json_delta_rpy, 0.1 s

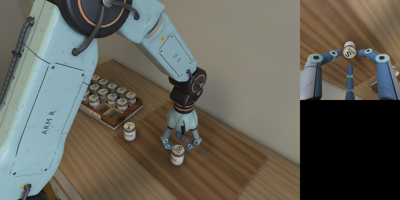R 442 -81 111, 1 0 -100, -8 100 0, 50, tips 0 -34 146, 29 16 146, -29 17 146. Base. Camera -14 -304 678, 63 47 -62, 61 -79 1

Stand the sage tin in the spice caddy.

{"arm": {"position": {"x": 0.9, "y": -0.2, "z": -7.0}}}
